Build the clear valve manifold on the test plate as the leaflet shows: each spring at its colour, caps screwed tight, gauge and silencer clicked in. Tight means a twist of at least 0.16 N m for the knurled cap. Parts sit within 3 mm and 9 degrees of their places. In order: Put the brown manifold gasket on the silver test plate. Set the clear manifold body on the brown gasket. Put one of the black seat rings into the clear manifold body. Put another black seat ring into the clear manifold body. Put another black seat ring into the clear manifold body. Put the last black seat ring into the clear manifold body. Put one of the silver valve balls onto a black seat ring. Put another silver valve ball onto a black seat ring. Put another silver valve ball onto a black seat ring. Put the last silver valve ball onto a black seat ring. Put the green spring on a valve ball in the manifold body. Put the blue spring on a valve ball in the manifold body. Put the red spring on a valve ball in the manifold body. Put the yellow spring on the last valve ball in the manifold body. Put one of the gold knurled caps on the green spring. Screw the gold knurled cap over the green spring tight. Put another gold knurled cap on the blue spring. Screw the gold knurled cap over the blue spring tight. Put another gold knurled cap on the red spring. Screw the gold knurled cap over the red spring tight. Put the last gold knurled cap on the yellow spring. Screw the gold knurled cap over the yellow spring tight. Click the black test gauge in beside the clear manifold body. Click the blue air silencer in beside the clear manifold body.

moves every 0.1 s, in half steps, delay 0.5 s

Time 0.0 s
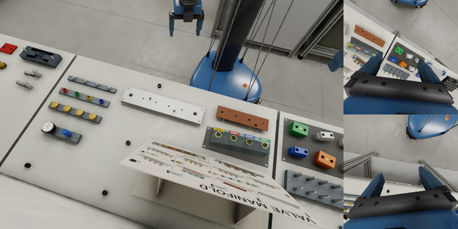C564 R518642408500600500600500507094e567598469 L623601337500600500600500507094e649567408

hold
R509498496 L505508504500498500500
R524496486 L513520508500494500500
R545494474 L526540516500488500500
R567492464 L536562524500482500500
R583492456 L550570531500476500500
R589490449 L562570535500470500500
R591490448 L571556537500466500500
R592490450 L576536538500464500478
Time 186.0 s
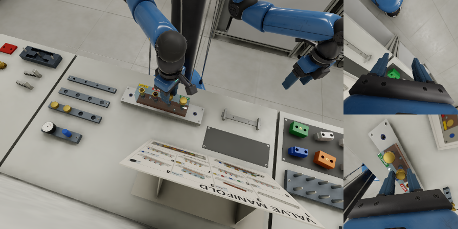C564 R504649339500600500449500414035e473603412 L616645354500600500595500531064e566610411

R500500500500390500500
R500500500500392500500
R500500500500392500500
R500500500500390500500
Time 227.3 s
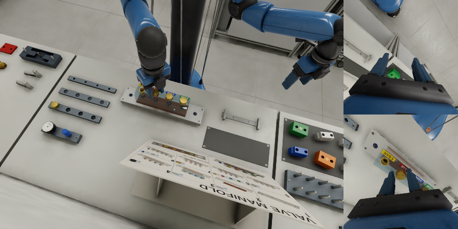C564 R491650343500600500578500563034e468605418 L616645354500600500595500531064e566610411

R500498500500392500500
R500500500500392500500
R498500501500392500500
R498500501498392501500
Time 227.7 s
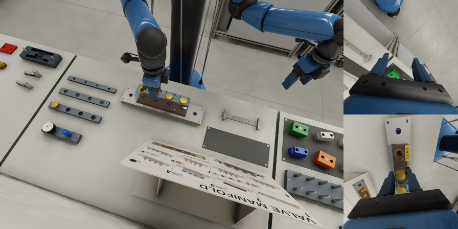C564 R491650343500600500506500600034e468605418 L616645354500600500595500531064e566610411

R500500500498394501500
R501500502500400500500
R500498500500438500500
R500498500500478500500
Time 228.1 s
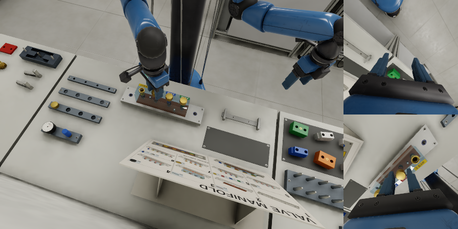C564 R491650343500600501431500572034e468605418 L616645354500600500595500531064e566610411

hold
R500500500500500500466
hold
hold
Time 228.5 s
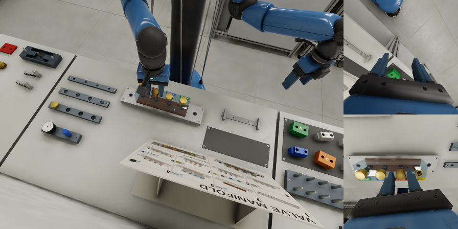C564 R491650343500600500400500505034e468605418 L616645354500600500595500531064e566610411

hold
hold
hold
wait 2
R500500500500546500500
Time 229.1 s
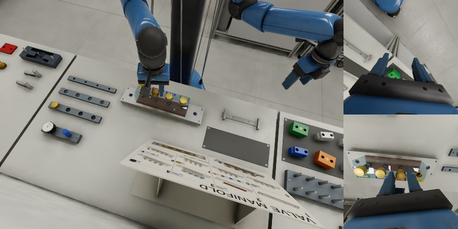C564 R491650343500600500400500501034e468605418 L616645354500600500595500531064e566610411

R500500500500592500500
R500500500500606500500
R500500500500608500500
R500500500500608500500
R500500500500608500500
